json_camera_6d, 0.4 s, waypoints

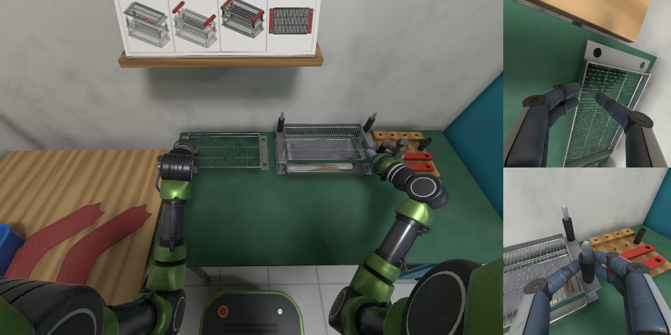R 436 -61 746, 33 -46 82, 94 26 -23, 15, tips 0 -16 145, 12 16 146, -12 16 146. L -214 -17 813, -5 22 97, -15 -97 21, 22, tips 0 20 146, 12 -18 147, -12 -19 146. Base. Head 0 55. Camera 1509, 0 -57 -82
{"right": {"position": [0.436, -0.061, 0.746], "rotation": [0.102, -0.849, -0.519, 0.939, 0.255, -0.232], "gripper": 0.015, "thumb": [0.000, -0.016, 0.145], "index": [0.012, 0.016, 0.146], "middle": [-0.012, 0.016, 0.146]}, "left": {"position": [-0.214, -0.017, 0.813], "rotation": [-0.988, 0.130, -0.084, -0.146, -0.966, 0.214], "gripper": 0.022, "thumb": [0.000, 0.020, 0.146], "index": [0.012, -0.018, 0.147], "middle": [-0.012, -0.019, 0.146]}, "base": [0.000, 0.000, 0.000], "head": [-0.001, 0.959]}

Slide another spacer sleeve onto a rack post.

{"right": {"position": [0.436, -0.057, 0.752], "rotation": [0.103, -0.849, -0.518, 0.939, 0.255, -0.232], "gripper": 0.000, "thumb": [0.000, -0.008, 0.142], "index": [0.012, 0.011, 0.144], "middle": [-0.012, 0.008, 0.144]}, "left": {"position": [-0.214, -0.017, 0.813], "rotation": [-0.988, 0.130, -0.085, -0.145, -0.966, 0.213], "gripper": 0.022, "thumb": [0.000, 0.020, 0.146], "index": [0.012, -0.018, 0.147], "middle": [-0.012, -0.019, 0.146]}, "base": [0.000, 0.000, 0.000], "head": [-0.001, 0.958]}
